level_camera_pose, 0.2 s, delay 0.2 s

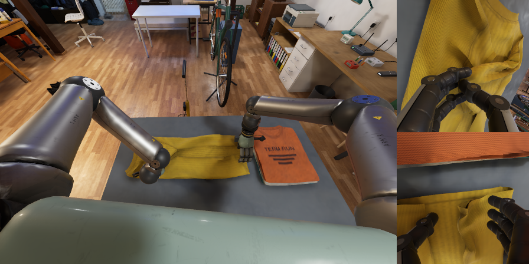R 241 693 337, 1 97 -24, 5 -24 -97, 79, tips 0 -49 145, 23 48 146, 0 48 147, -23 47 147. L -216 691 273, -18 86 49, -26 -52 82, 0, tips 0 2 142, 23 4 143, 0 -12 149, -23 2 143. Base. Head 5 55. Camera 735, 0 82 57, 100 0 0
R560673334501597476505476403079t500500500i500500500m500500500r500500500 L446673318482586549474448582000t500500500i500500500m500500500r500500500 B500500500 E500500

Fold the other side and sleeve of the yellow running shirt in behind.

R560673334501597476505476403080 L446673318483585549474448581000t500492496m500514495
